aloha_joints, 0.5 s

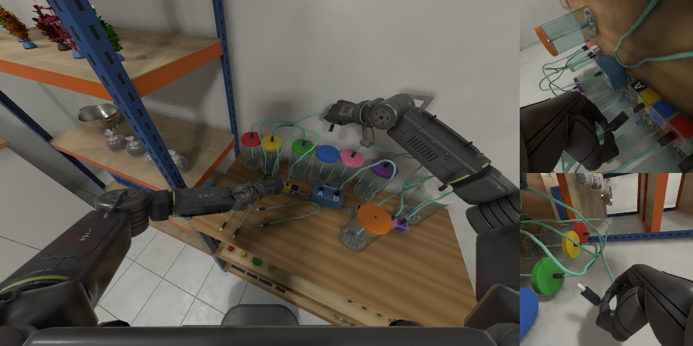R joints 65 54 -56 92 68 -43 -43, 668 -261 333, 66 -19 -72, 42 90 15, 0, tips 14 33 91, 16 45 94, 5 38 52, -8 36 47, -19 35 43. L joints 60 24 -98 87 -36 -17 23, 573 -66 124, 92 -22 -33, 25 97 5, 0, tips 15 -30 90, 16 -44 92, 6 -38 53, -8 -37 47, -18 -35 43. Torso joints 855. Base. Head 0 49. Camera 133 -1 672, 66 0 -75, 0 -100 0
[1.053, 0.418, -1.717, 1.517, -0.627, -0.295, 0.407, 0.00, 0.015, -0.030, 0.090, 0.016, -0.044, 0.092, 0.006, -0.038, 0.053, -0.008, -0.037, 0.047, -0.018, -0.035, 0.043, 1.132, 0.941, -0.970, 1.604, 1.191, -0.754, -0.747, 0.00, 0.014, 0.033, 0.091, 0.016, 0.045, 0.094, 0.005, 0.038, 0.052, -0.008, 0.036, 0.047, -0.019, 0.035, 0.043, 0.855, 0.000, 0.000, 0.000, -0.001, 0.849]

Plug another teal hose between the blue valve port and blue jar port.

[0.964, 0.238, -1.500, 1.156, -0.810, -0.039, 0.460, 0.00, 0.019, -0.054, 0.073, 0.022, -0.022, 0.072, 0.005, -0.038, 0.053, -0.009, -0.036, 0.046, -0.018, -0.034, 0.044, 0.893, 0.948, -0.935, 1.625, 0.666, -0.436, -0.673, 0.01, 0.019, 0.057, 0.072, 0.022, 0.020, 0.070, 0.005, 0.038, 0.052, -0.008, 0.036, 0.047, -0.018, 0.035, 0.043, 0.854, 0.000, 0.000, 0.000, 0.001, 0.848]
